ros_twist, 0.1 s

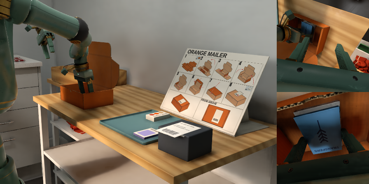R 502 82 42, 17 0 -99, -3 100 -1, 78. L 406 290 226, 2 -51 -86, -5 86 -51, 60. Base. Camera -161 -1230 375, 58 79 -22, 80 -59 0

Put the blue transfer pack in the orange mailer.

right_twist: {linear: {x: 0.001, y: 0.000, z: -0.019}, angular: {x: 0.00, y: 0.00, z: 0.00}}
right_gripper: {position: 0.073}
left_twist: {linear: {x: 0.000, y: 0.000, z: 0.000}, angular: {x: 0.00, y: 0.00, z: 0.00}}
left_gripper: {position: 0.060}
cmd_vel: {linear: {x: 0.000, y: 0.000}, angular: {z: 0.00}}
